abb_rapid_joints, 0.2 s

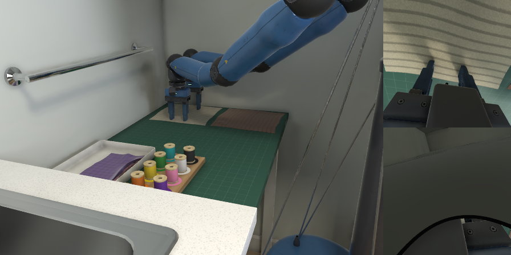R joints -3 46 49 0 -95 79, 686 -184 13, 0 0 -100, -97 -24 0, 50. L joints -23 48 46 0 -94 -53, 644 -25 13, 0 0 -100, -97 -24 0, 50. Torso joints 583. Base. Camera -148 980 437, 55 -76 -35, -82 -58 -3
T_ROB_R: MoveAbsJ [-3.0,46.3,49.0,0.0,-95.4,79.0], vmax, fine, tool0;
T_ROB_R: g_MoveTo 49.7;
T_ROB_L: MoveAbsJ [-23.0,47.9,46.1,0.1,-93.8,-53.0], vmax, fine, tool0;
T_ROB_L: g_MoveTo 50.3;
Set_torso [582.8];
Set_base [0.0,0.0,0.0];

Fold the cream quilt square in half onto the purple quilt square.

T_ROB_R: MoveAbsJ [-3.0,46.4,48.3,0.0,-94.8,79.0], vmax, fine, tool0;
T_ROB_R: g_MoveTo 44.7;
T_ROB_L: MoveAbsJ [-23.0,48.0,45.4,0.1,-93.1,-53.0], vmax, fine, tool0;
T_ROB_L: g_MoveTo 45.3;
Set_base [0.0,-0.2,0.0];
